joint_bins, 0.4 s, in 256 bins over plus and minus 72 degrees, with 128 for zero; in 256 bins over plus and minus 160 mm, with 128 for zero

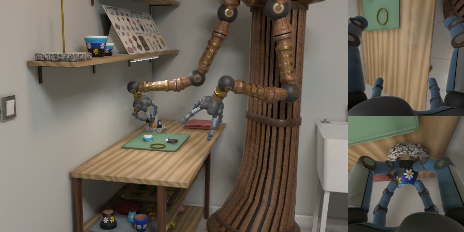R joints 23 19 2 68 -35 -106 71, 481 -587 917, -52 -35 -78, -4 -90 43, 54, tips 0 -34 177, 34 0 176, 4 39 178, -39 -4 178. L joints -34 -15 37 117 46 -94 7, 476 144 1012, 14 -60 -79, -99 -5 -13, 195, tips 0 110 179, 110 0 179, 0 -110 179, -110 0 179. Torso joints 632. Base. Camera 1568 2061 1459, -43 -88 -18, -90 43 1

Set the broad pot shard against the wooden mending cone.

129 130 128 125 127 129 128 51 128 128 128 128 128 128 128 128 128 128 128 128 128 128 128 128 128 128 128 255 128 128 128 128 128 128 128 128 128 128 128 128 128 128 128 128
